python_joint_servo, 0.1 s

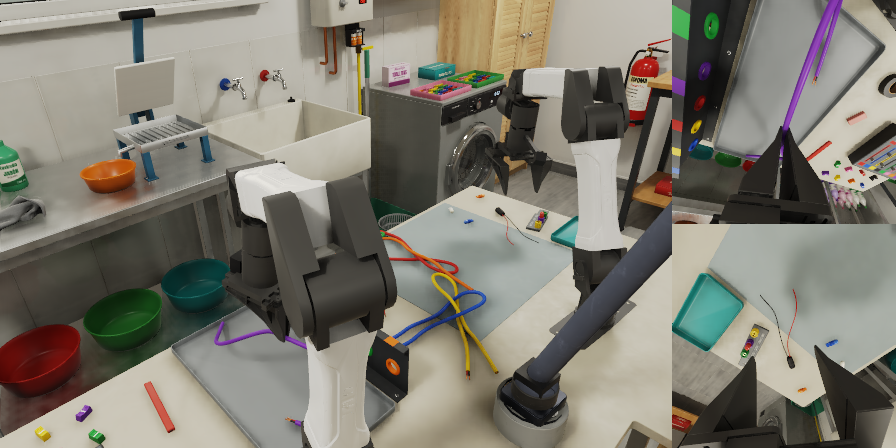R joints -30 23 77 79 89 0, 352 -465 1017, 2 1 -100, 50 86 2, 75. L joints 12 -7 110 72 96 34, 280 246 1023, 11 9 -99, -37 93 4, 6. Camera -242 506 1532, 71 -51 -49, -60 -80 -5
right.servo_j([-0.523, 0.403, 1.351, 1.371, 1.554, 0.004])
right.gripper.move(0.075)
left.servo_j([0.216, -0.117, 1.913, 1.257, 1.682, 0.593])
left.gripper.move(0.006)

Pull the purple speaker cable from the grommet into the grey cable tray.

left.servo_j([0.182, -0.071, 1.916, 1.230, 1.693, 0.703])
left.gripper.move(0.000)
